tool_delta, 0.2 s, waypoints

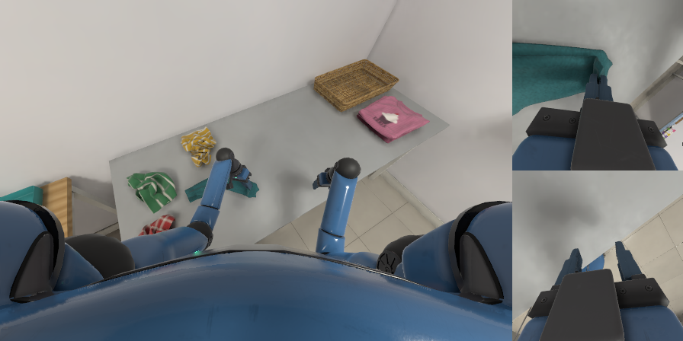R 302 707 327, 0 98 18, 100 0 0, 60. L -38 784 362, 41 89 -18, 82 -45 -37, 4. Base. Head 0 60. Camera 1626, 0 87 50, 100 0 0

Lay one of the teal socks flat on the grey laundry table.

R500500500 L501489499483500500502 B500500500
